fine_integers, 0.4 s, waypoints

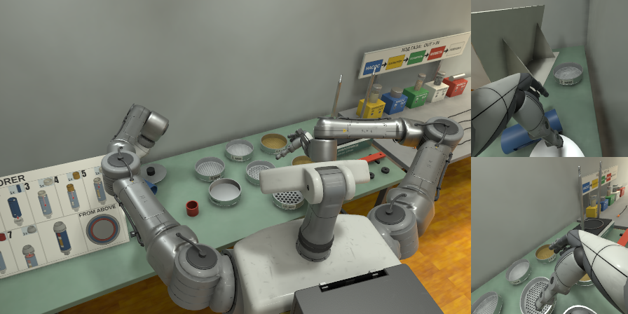R 618 -181 942, 55 53 -64, 70 -72 0, 104, tips 9 -10 133, 25 112 135, 7 113 135, -11 113 131. L 753 404 832, 26 22 -94, 66 -75 0, 62, tips 10 3 134, 16 -103 136, 7 -47 81, -11 -44 71. Base. Camera -304 260 1711, 75 -20 -63, -26 -97 1
61759,-18092,94155,-24009,-9753,-11202,10370,876,-999,13307,2488,11229,13490,650,11272,13533,-1137,11313,13133,75333,40363,83223,-27899,-10500,-4941,6203,977,306,13433,1625,-10331,13555,665,-4704,8058,-1071,-4355,7138,0,0,0

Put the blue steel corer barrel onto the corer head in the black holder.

61767,-18087,94149,-24003,-9746,-11196,10370,876,-993,13308,2491,11222,13493,654,11266,13535,-1140,11305,13136,75410,40279,79703,-27903,-10486,-4937,4007,1279,-1212,13420,1628,-8650,13551,669,-4682,8080,-1070,-4355,7148,-26,16,2
